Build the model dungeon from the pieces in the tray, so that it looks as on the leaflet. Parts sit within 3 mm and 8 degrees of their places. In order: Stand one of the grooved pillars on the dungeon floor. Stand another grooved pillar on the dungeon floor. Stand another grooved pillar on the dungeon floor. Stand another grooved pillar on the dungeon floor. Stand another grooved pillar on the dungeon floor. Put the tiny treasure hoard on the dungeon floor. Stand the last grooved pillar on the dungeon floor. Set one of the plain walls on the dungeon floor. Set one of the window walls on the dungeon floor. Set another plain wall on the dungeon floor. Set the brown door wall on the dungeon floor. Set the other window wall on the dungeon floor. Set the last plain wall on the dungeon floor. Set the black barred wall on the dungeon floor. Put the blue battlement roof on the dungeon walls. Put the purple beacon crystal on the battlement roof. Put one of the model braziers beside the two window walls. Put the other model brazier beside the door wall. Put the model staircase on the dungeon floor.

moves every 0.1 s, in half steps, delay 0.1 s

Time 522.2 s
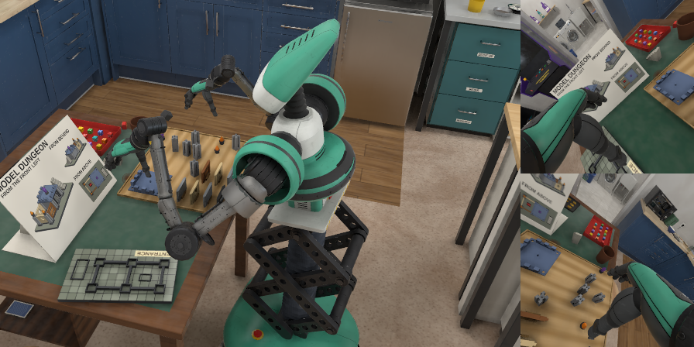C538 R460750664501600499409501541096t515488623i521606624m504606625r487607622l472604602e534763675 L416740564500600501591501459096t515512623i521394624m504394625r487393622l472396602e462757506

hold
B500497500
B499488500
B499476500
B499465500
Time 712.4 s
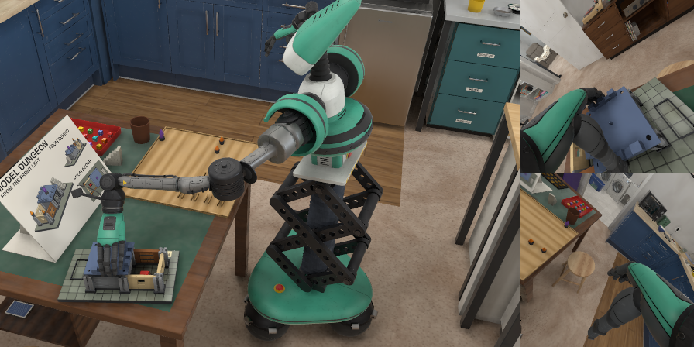C538 R535729742500600500403500524096t515488623i521606624m504606625r487607622l472604602e604750746 L405782512500600500499500600096t515522618i521385619m504387622r488387618l472394601e490721531

L497500501497502501500i499511504
L496504500496504500500
L496508500
L498508499
L500508500
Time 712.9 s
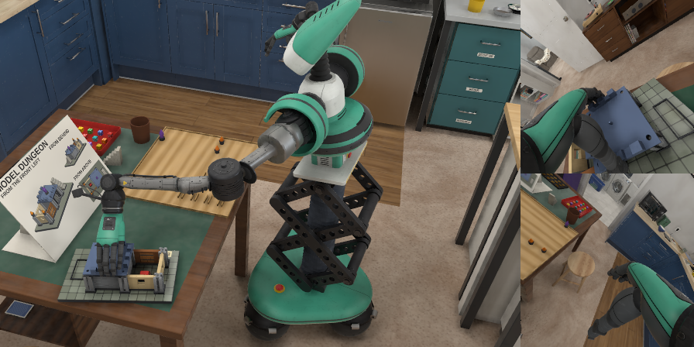C538 R535729742500600500403500524096t515488623i521606624m504606625r487607622l472604602e604750746 L404783512500600498501502600096t515522618i521385619m504387622r488387618l472394601e490722532

L500508500
L500508500
L500508500t498488503i500511504r500506502
hold
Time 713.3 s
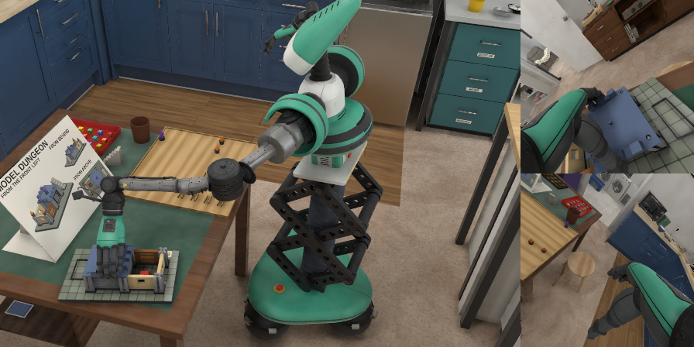C538 R535729742500600500403500524096t515488623i521606624m504606625r487607622l472604602e604750746 L404785512500600498501502600096t515522618i521385619m504387622r488387618l472394601e490723532

hold
hold
L500502500t502492503i500509503m500506501r500505502
Lt498498501i500503501m500502500r500502501
Lt500501500i500499500m500499500r500499500
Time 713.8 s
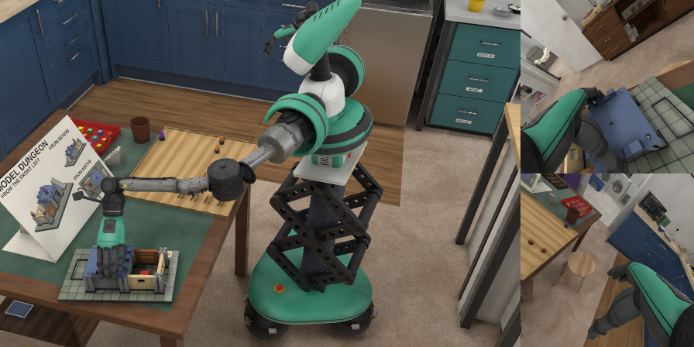C538 R535729742500600500403500524096t515488623i521606624m504606625r487607622l472604602e604750746 L404785512500600498501502600096t517521618i521385618m504386622r488386618l472394601e490723532

Lt498501499i500499499m500499499r500499499l500498499
Lt503502499i500499499m500498499r500498498l500497498
L501500498t501502499i500498499m500498498r500498498
Lt499505496i500495496m500493494r500496497l500493495
Lt501506495i500495495r500493495l500489491
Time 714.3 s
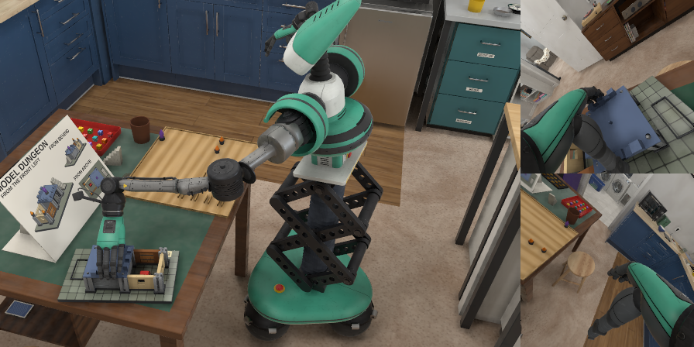C538 R535729742500600500403500524096t515488623i521606624m504606625r487607622l472604602e604750746 L404785512500600498501502600096t518525617i521382617m504384620r488384616l472391599e489723532

Lt497505495i500497497
Lt498501499i500499500
L499498502t498498501
L500486500
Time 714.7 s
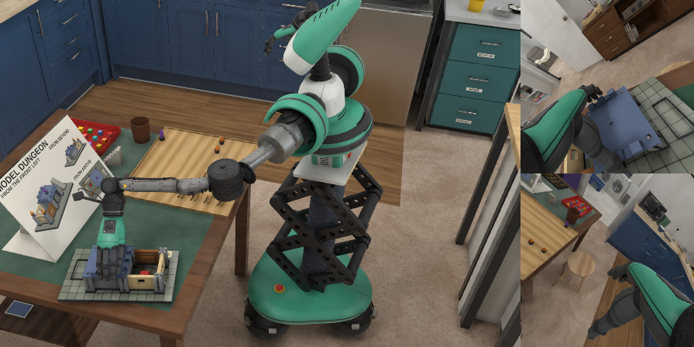C538 R535729742500600500403500524096t515488623i521606624m504606625r487607622l472604602e604750746 L404785512500600498501502600096t515531611i521377613m504377615r487377611l472383592e490723532

L500474500i500501500
L500460500
L500452500l500499499
L503456499
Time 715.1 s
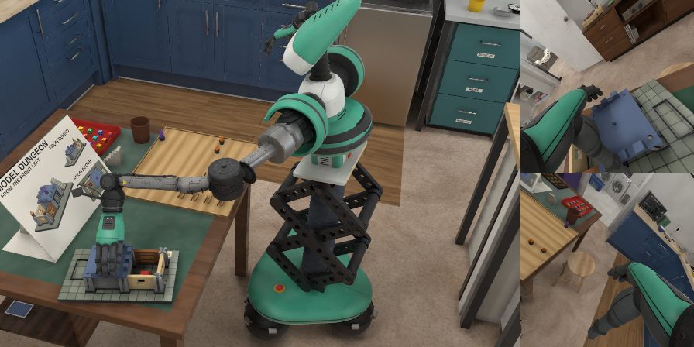C538 R535729742500600500403500524096t515488623i521606624m504606625r487607622l472604602e604750746 L404780512500600498501502600096t515529613i521378614m504377615r487377611l472382592e490722531

L502468501
L500484500
hold
L500500500
